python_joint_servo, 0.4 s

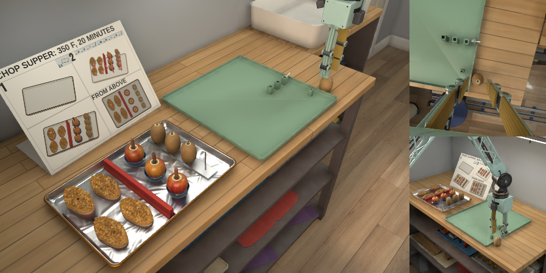R joints 22 37 112 0 31 -25, 689 -263 98, 0 0 -100, 5 -100 0, 58. Torso joints 158. Camera 211 810 728, 54 -53 -65, -71 -71 -1
arm.servo_j([0.381, 0.651, 1.949, 0.004, 0.543, -0.439])
arm.gripper.move(0.058)
torso.move(0.158)

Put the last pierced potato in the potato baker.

arm.servo_j([0.381, 0.672, 1.958, 0.000, 0.511, -0.435])
